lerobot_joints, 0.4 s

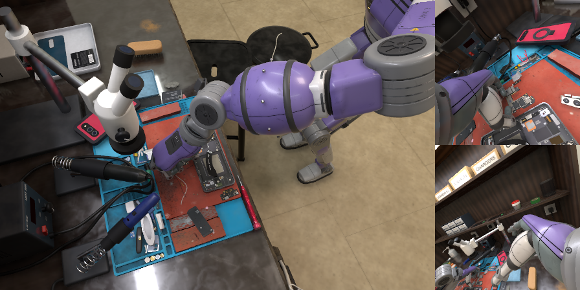R joints 83 52 -10 120 -105 68 -106, 547 -156 327, 21 85 -47, 98 -17 13, 96, tips 15 -12 123, 21 106 124, 4 106 125, -13 107 122. L joints -40 139 52 80 84 -42 47, 657 252 13, -13 0 -99, -99 -3 13, 15, tips 17 -27 106, 17 -69 109, 6 -43 74, -10 -40 66. Torso joints 280. Camera 692 598 676, -18 -48 -86, -95 32 1
{"right_j1.pos": 83.4, "right_j2.pos": 51.7, "right_j3.pos": -10.2, "right_j4.pos": 120.0, "right_j5.pos": -105.2, "right_j6.pos": 67.6, "right_j7.pos": -106.2, "right_grip.pos": 100, "right_thumb_x.pos": 14.9, "right_thumb_y.pos": -12.0, "right_thumb_z.pos": 123.1, "right_index_x.pos": 21.1, "right_index_y.pos": 105.6, "right_index_z.pos": 124.2, "right_middle_x.pos": 3.9, "right_middle_y.pos": 106.3, "right_middle_z.pos": 125.3, "right_ring_x.pos": -12.5, "right_ring_y.pos": 106.7, "right_ring_z.pos": 121.6, "left_j1.pos": -39.6, "left_j2.pos": 139.2, "left_j3.pos": 52.0, "left_j4.pos": 80.1, "left_j5.pos": 83.8, "left_j6.pos": -42.2, "left_j7.pos": 47.4, "left_grip.pos": 15, "left_thumb_x.pos": 16.9, "left_thumb_y.pos": -26.7, "left_thumb_z.pos": 106.3, "left_index_x.pos": 16.8, "left_index_y.pos": -69.1, "left_index_z.pos": 108.7, "left_middle_x.pos": 6.1, "left_middle_y.pos": -43.3, "left_middle_z.pos": 74.0, "left_ring_x.pos": -10.1, "left_ring_y.pos": -40.5, "left_ring_z.pos": 66.0, "t1.pos": 279.5}

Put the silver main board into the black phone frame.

{"right_j1.pos": 83.5, "right_j2.pos": 51.7, "right_j3.pos": -10.2, "right_j4.pos": 120.1, "right_j5.pos": -105.2, "right_j6.pos": 67.6, "right_j7.pos": -106.1, "right_grip.pos": 100, "right_thumb_x.pos": 14.9, "right_thumb_y.pos": -12.0, "right_thumb_z.pos": 123.1, "right_index_x.pos": 21.1, "right_index_y.pos": 105.6, "right_index_z.pos": 124.2, "right_middle_x.pos": 3.9, "right_middle_y.pos": 106.3, "right_middle_z.pos": 125.3, "right_ring_x.pos": -12.6, "right_ring_y.pos": 106.7, "right_ring_z.pos": 121.6, "left_j1.pos": -38.6, "left_j2.pos": 140.0, "left_j3.pos": 50.9, "left_j4.pos": 83.3, "left_j5.pos": 73.2, "left_j6.pos": -38.6, "left_j7.pos": 58.2, "left_grip.pos": 15, "left_thumb_x.pos": 16.9, "left_thumb_y.pos": -26.5, "left_thumb_z.pos": 106.4, "left_index_x.pos": 16.8, "left_index_y.pos": -67.6, "left_index_z.pos": 108.1, "left_middle_x.pos": 6.1, "left_middle_y.pos": -43.3, "left_middle_z.pos": 74.2, "left_ring_x.pos": -10.1, "left_ring_y.pos": -40.5, "left_ring_z.pos": 66.1, "t1.pos": 279.6}
